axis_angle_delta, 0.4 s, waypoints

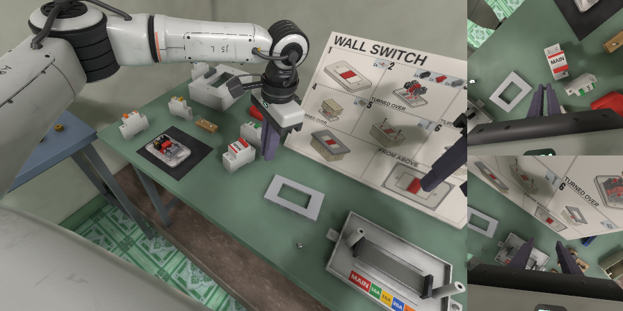R 513 -222 122, 0 0 -100, 27 -96 0, 58. L 515 117 51, 0 0 -100, 66 75 0, 9. Base. Head 25 48. Camera 141 34 456, 60 29 -74, 43 -90 0

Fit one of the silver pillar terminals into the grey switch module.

left position: -1.4 5.4 6.4; rotation: -0.01 -0.01 -1.00 20.7; gripper: 0.0
base: 0.0 0.0 0.0
head: -0.1 0.0
